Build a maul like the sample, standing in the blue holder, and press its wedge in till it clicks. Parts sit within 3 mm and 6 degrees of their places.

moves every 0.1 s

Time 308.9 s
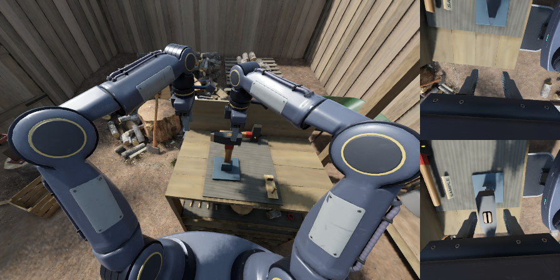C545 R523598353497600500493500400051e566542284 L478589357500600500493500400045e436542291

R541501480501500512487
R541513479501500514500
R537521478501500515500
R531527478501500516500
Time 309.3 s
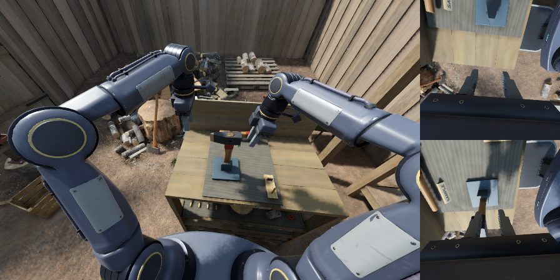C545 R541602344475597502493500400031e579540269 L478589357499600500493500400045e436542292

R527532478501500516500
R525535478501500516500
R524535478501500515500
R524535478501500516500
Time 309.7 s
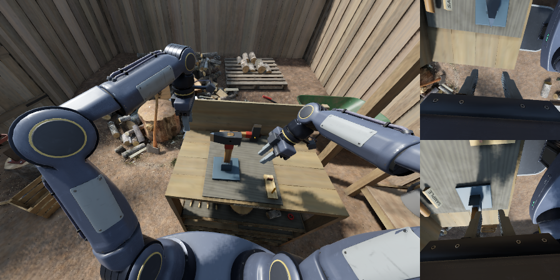C545 R552617335453588503493500400031e585539259 L478589357499600500493500400045e436542292

R524535479501500516500
R524535479502500515500
R524535479502500515500
R525534479501500514500
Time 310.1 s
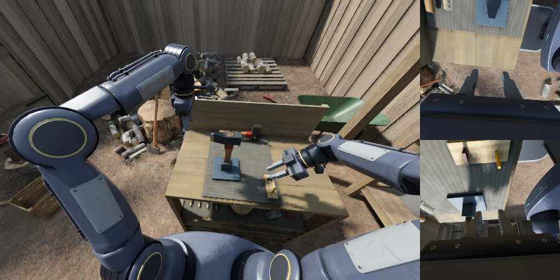C545 R563632327434575505493500400031e590542261 L478589357499600500493500400045e436542292

R523531482501499512500
R517524486501499509500
R511516491501500506500
R505508495
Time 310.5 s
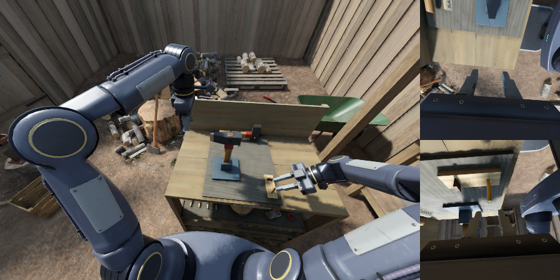C545 R570643321424564506493500400031e598548267 L478589357499600500493500400045e436542292

R501502498
hold
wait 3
R499499500
R498499500
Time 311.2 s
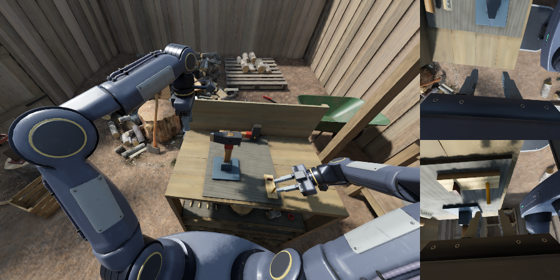C545 R571643321424564506493500400031e598549267 L478589357499600500493500400045e436542292

hold
hold
hold
R499505499
R499510499
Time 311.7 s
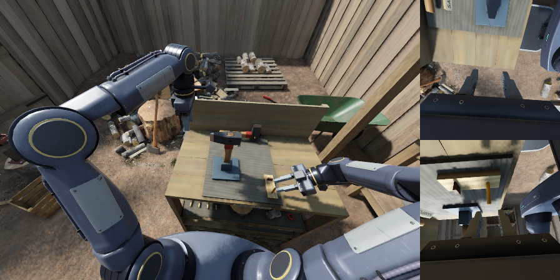C545 R570644321424564506493500400031e598549267 L478589357499600500493500400045e436542292

R499513499
R499512499500500500469
R499508499
hold
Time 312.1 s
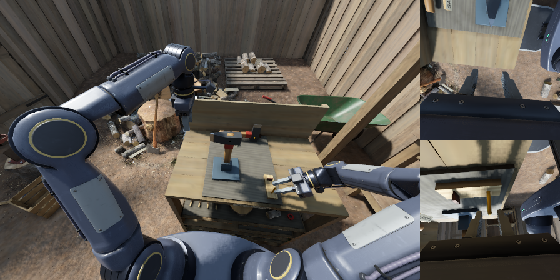C545 R570649321423564505493500400021e600551270 L478589357499600500493500400045e436542292

hold
hold
hold
hold
hold
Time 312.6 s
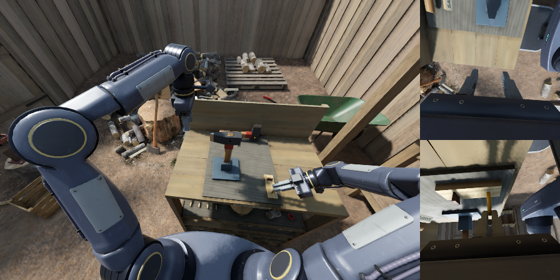C545 R570649321423564505493500400006e600551270 L478589357499600500493500400045e436542292

R500491499
R499482499501499500500
R493478499504495496500
R487480500507492492500
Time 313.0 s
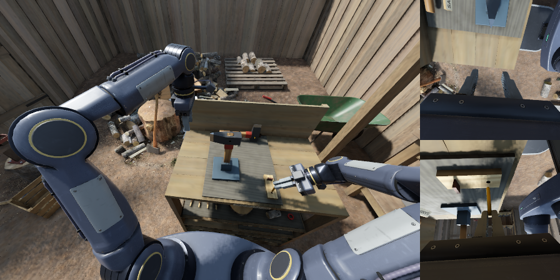C545 R569644321425566505496503400006e597548267 L478589357499600500493500400045e436542292

R484483500509490489500
R483487500510489488500
R483489500510489488500
R484490500510489489500
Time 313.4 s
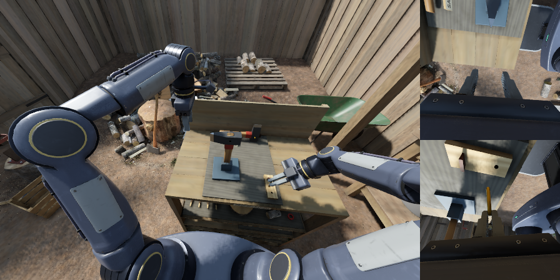C545 R562637322438578504515517403006e591542260 L478589357499600500493500400045e436542292

R484489500511489488500
R484489500511489488500
R483488501510489488500
R483489501510489489500
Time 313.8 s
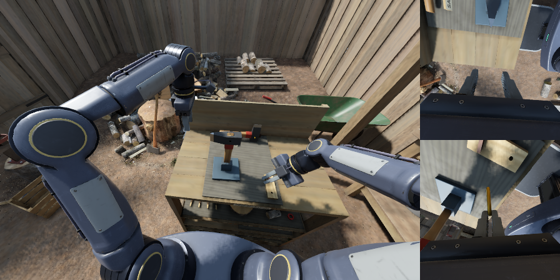C545 R555633322451587508535528411006e586539253 L478589357499600500493500400045e436542292

R484489501510489489500
R485489501510489488500
R484488502511489488500
R484488501510489489500
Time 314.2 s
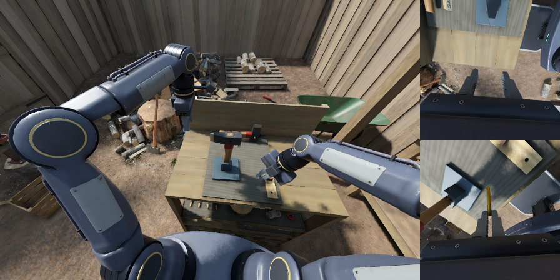C545 R548628323465592515554533423006e583537247 L478589357499600500493500400045e436542292

R484488501510489489500
R484488502510489488500
R483488502510489488500
R483488501510489489500
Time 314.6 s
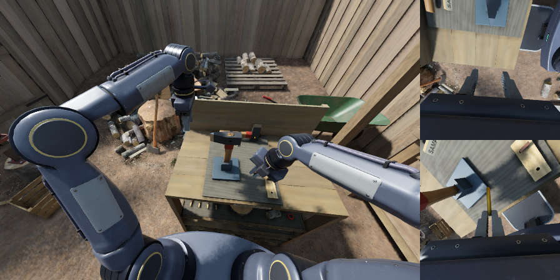C545 R541623324478595524572532438006e582537243 L478589357499600500493500400045e436542292

R484488501511489489500
R484488502511489488500
R483487502510489488500
R483487502510489489500
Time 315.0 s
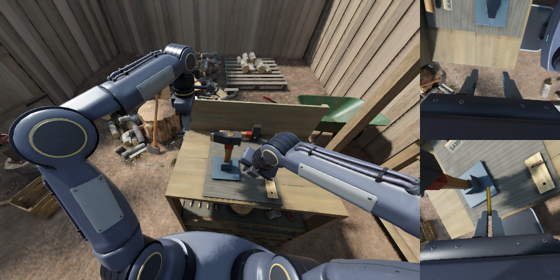C545 R534618325489593536585527456006e581537243 L478589357499600500493500400045e436542292

R484487502510489489500
R483487502510489488500
R483487502510489488500
R483486503511489488500
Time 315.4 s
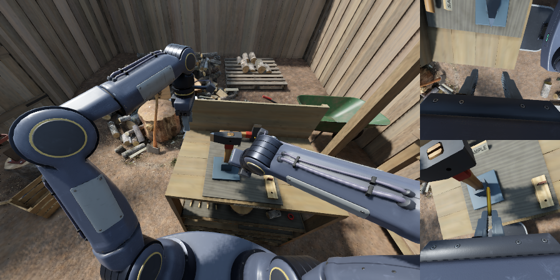C545 R527613326498587549595516474006e581537245 L478589357499600500493500400045e436542292

R483486502511489488500
R483487503510489489500
R484487507509490489500
R487489512508492491500
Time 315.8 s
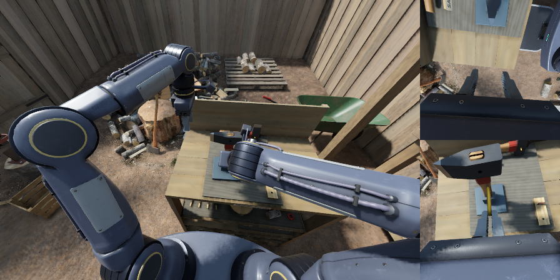C545 R520607329504579561599503490006e580537251 L478589357499600500493500400045e436542292

R493494514505495495500
R498498514502498498500
R501499509
hold
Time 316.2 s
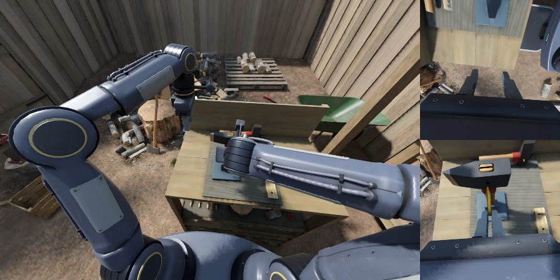C545 R519606334504577563600500494006e579537256 L478589357499600500493500400045e436542292

hold
hold
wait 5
R501500500501500500500
R501500502502499500500
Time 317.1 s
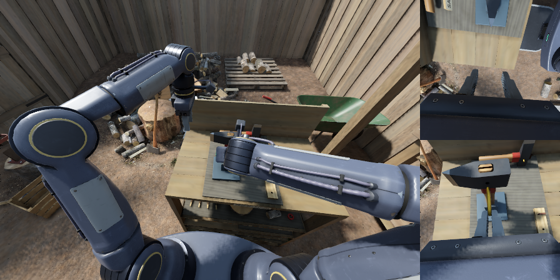C545 R519606334504577564600500493006e579537256 L478589357499600500493500400045e436542292

R500500504503499500500
R500499505
R500499505
R501499505
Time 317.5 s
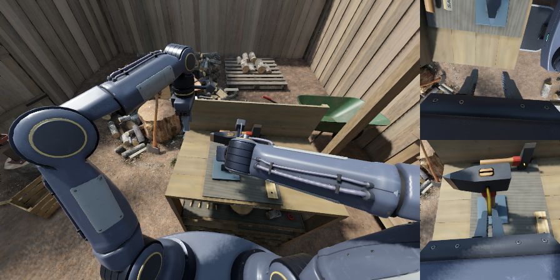C545 R520606337504575566600500494006e579537257 L478589357499600500493500400045e436542292

R501500505
R500500505
R500500505
R501499504
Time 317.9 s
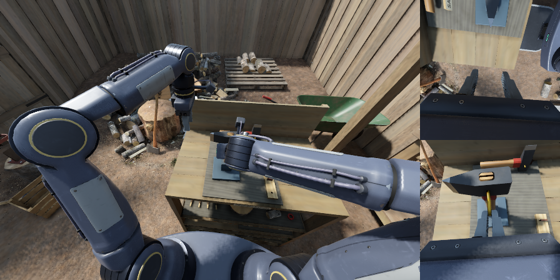C545 R520606339504575566600500494006e579537259 L478589357499600500493500400045e436542292

R501499504
R500499505
R500500505500501500500
R501500504
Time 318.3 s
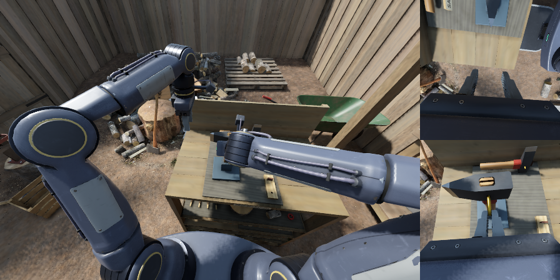C545 R520606342504575566600500494006e579537261 L478589357499600500493500400045e436542292

R501499504
R501499505
R500499505
R500499505
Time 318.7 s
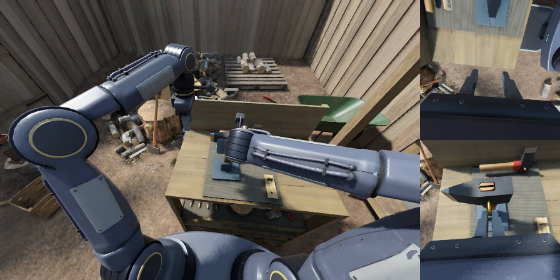C545 R520606344504576565600500494006e578538262 L478589357499600500493500400045e436542292

R500500505
R501500505
R501500505500500500500
R501500505
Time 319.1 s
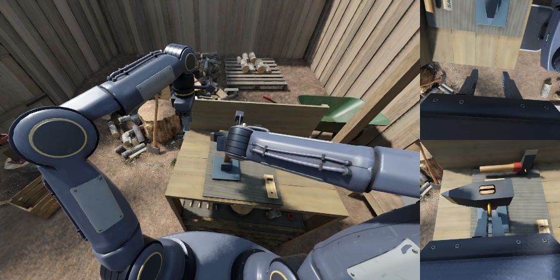C545 R520606346504576565600500494006e578538264 L478589357499600500493500400045e436542292

R501500505
R501500505
hold
R500500499
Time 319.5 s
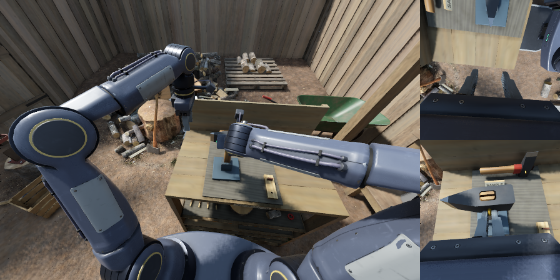C545 R520606349504576565600500494006e578538266 L478589357499600500493500400045e436542292

hold
hold
hold
R500500499500500500518
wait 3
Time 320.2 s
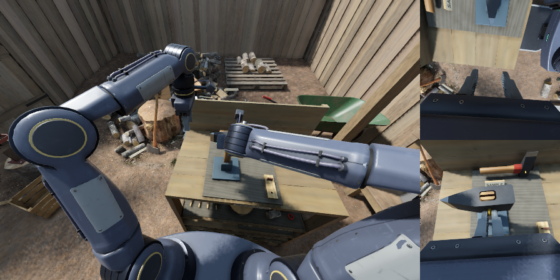C545 R520606348504575565600500494006e578538265 L478589357499600500493500400045e436542292

hold
hold
hold
hold
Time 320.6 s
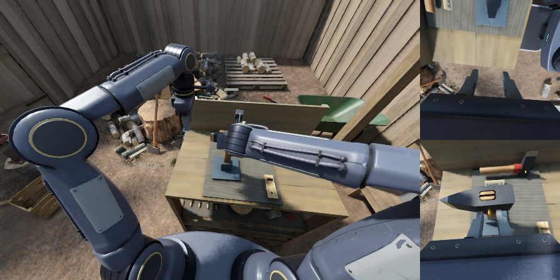C545 R520606348504576565600500494024e578538266 L478589357499600500493500400045e436542292

R499499490
R500500482499501500500
R506505478498506502500
R513510482497510504500
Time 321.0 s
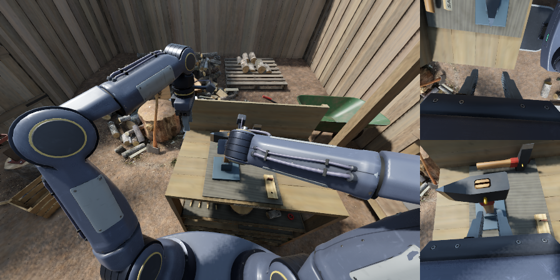C545 R521607343506577564599501490024e578538262 L478589357499600500493500400045e436542292

R518514489495514506500
R521516495494516507500
R522518497494517507500
R521517497495517506503
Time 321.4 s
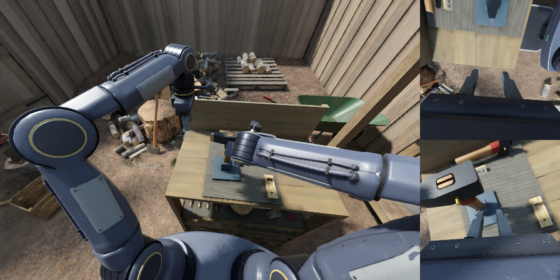C545 R531615340512583555593509465024e579538261 L478589357499600500493500400045e436542292

R522516497494517506500
R522516498494517506500
R522516498494517507500
R520516498495517507500
